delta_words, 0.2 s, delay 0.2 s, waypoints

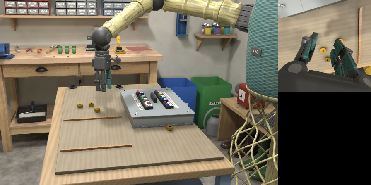R -161 408 1353, 2 100 0, -33 0 -94, 44. Base. Camera 528, 1 31 95, 100 -2 0

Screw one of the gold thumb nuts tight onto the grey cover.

R left 60 down 20 away 10 ccw 11 tipleft 1 B500500500
